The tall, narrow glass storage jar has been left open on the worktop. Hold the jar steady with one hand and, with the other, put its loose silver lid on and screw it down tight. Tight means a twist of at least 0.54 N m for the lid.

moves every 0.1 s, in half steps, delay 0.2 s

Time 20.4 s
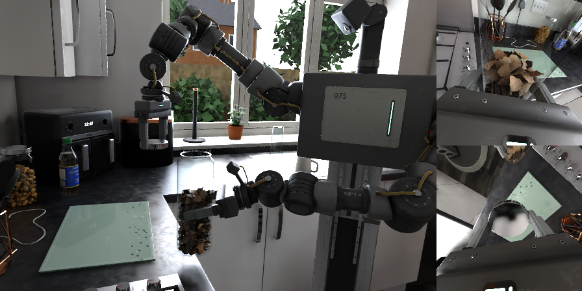C512 R456546470500600500463500407077e476456527 L482582442405530505505500600090e609566419

R580460428500462498500e518482451
R582474426500466498500e501506448
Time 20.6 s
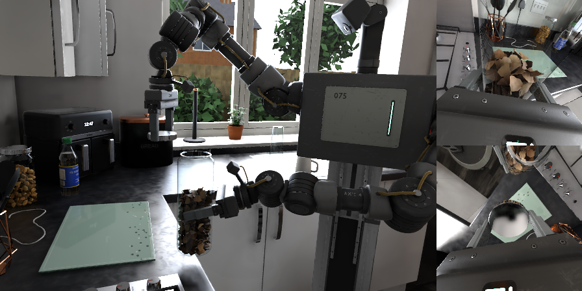C512 R463540463500600500475500403077e481451523 L482582442405530505505500600090e609566419

R578484428500472498500e495514444
R567494437500480500500e499510446
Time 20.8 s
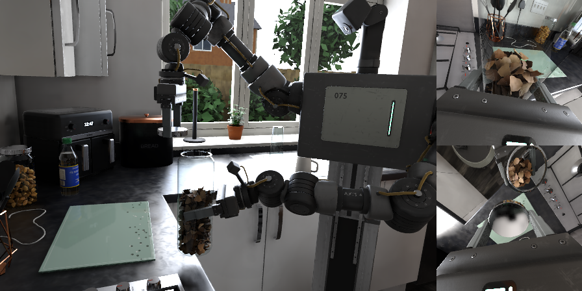C512 R471536455500600500488500401077e483448518 L482582441405530505505500600090e609566419

R557498449e504504454
R544500466498496500500e504504468
